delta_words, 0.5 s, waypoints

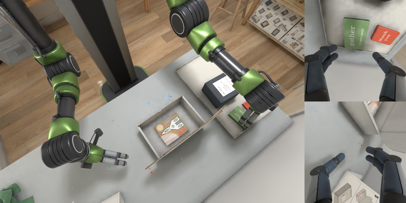R -165 614 20, 63 77 -11, 76 -64 -14, 50, tips 0 -34 145, 12 34 147, -12 33 146. L 382 640 188, 14 97 -17, 77 0 64, 85, tips 0 52 146, 12 -51 147, -12 -50 146. Base. Camera 1497, -6 92 38, 100 6 0

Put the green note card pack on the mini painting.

R down 13 open 1t500500500i500500500m500501500 L down 14 open 1t500500500i500499500m500499500 B500500500
